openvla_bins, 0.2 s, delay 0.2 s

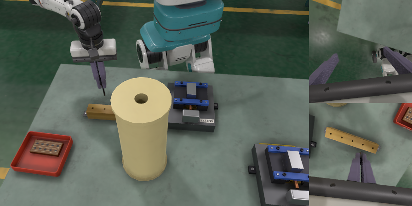R -179 -65 884, 0 64 77, -100 7 -6, 4. L 605 -295 904, 0 65 76, -94 26 -22, 128. Base. Camera 790, 0 -65 -76

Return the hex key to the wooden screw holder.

118 139 137 129 136 136 1 128 128 128 128 128 128 255 128 128 128
